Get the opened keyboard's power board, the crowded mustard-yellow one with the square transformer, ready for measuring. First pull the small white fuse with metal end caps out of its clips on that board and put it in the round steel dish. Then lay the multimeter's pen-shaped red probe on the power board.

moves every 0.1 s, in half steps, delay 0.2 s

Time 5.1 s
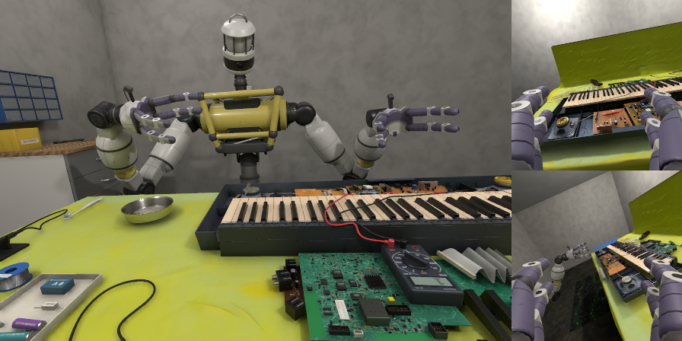C514 R434502480597507477476539411202t529383735i529616735m471616735r471384735e340594565 L638524468492507401402518509202t529617735i529383734m471383734r471617734e650611625

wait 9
L499500498t500499500i500501500m500501500r500499500
L491502491501500493500t500488500i500512500m500512500r500488500
L484502481504498485500i500512500m500512500r500488500
L474502470507498477500t500490500i500511500m500511500r500489500
L465502464507498470500t500494500i500511500m500511500r500489500
L457504457509500460500t500495500i500511500m500511500r500489500
L451506455514502455500t500494500i500511500m500511500r500489500
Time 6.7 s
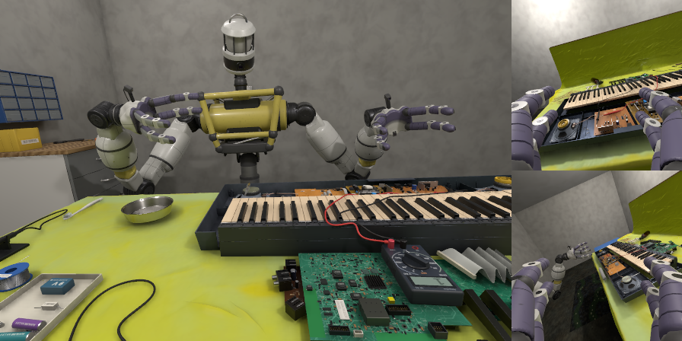C514 R434502480597507477476539411202t529383735i529616735m471616735r471384735e340594565 L635525464494510401404527509183t529605735i529396735m471396735r471604735e654608621

L449506456515506453500t500493500i500511500m500511500r500489500
L451506459517510452500t500492500i500511500m500511500r500489500e590384452
L454506465517514452500t500492500i500511500m500511500r500489500e587372455
L456506470517518456500t500492500i500511500m500511500r500489500e576364459
L456504473517520456500t500491500i500512500m500512500r500489500e568362460
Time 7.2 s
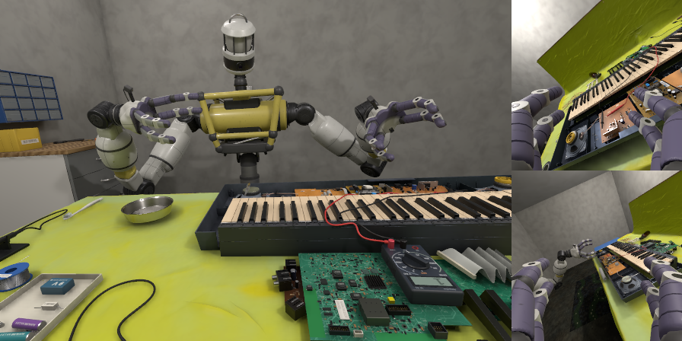C514 R434502480597507477476539411202t529383735i529616735m471616735r471384735e340594565 L622527451499524403427566517151t529592735i529415735m471415735r471585735e677580605

L459506475518522455500t500491500i500512500m500512500r500488500e549376454
L462506481517522458500t500491500i500512500m500512500r500488500e533396453
L463504483517524461500t500491500i500512500m500512500r500488500e529384459
L472504487514520469500t500490500i500512500m500512500r500488500
L480502492511516477500t500490500i500512500m500512500r500488500
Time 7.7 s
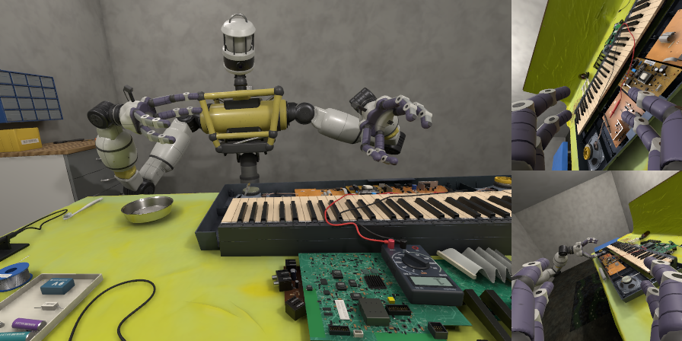C514 R434502480597507477476539411202t529383735i529616735m471616735r471384735e340594565 L610530445496540408464585538120t529578735i529433735m471433735r471567735e690547594

L484504494511516481500t500490500i500512500m500512500r500488500
L483502493510514484500t500489500i500512494m500512494r500488495e500470478
L481502494509516482500t500488500i500512486m500512486r500488487e487508464
L480506492511518477500t500488500i500512479m500512479r500487479e478536451
L479506493512520474500t500488496i500511482m500511482r500489481e472544442
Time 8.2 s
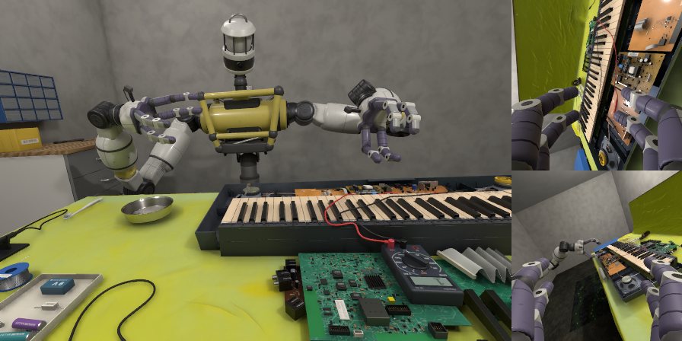C514 R434502480597507477477539411202t529383735i529616735m471616735r471384735e340594565 L606531443495548413487586549088t529563735i529450733m471450733r471550734e693532590

L474506493512522470500t500487487i500511490m500511490r500490489e461554428
L473510491515526466500t500489484i500510497m500510497r500490497e454548420
L471510492517530463500t500488481i500512499m500512499r500488499e456522419
L472508493517530463500t500490488i500505500m500505500r500495500
L475510494516530465500t500492493i500505500m500505500r500495500
